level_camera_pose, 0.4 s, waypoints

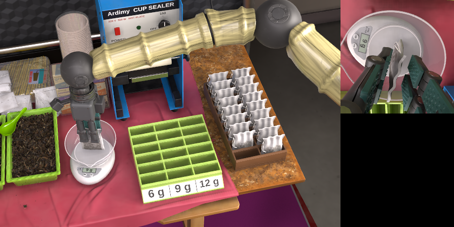R -240 1166 983, 0 100 0, 8 0 100, 26. Base. Camera 1274, -2 74 67, 100 2 0
R440792496500600500508500600026 B500500500

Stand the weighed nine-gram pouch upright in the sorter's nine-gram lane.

R440792495500600500508500600007
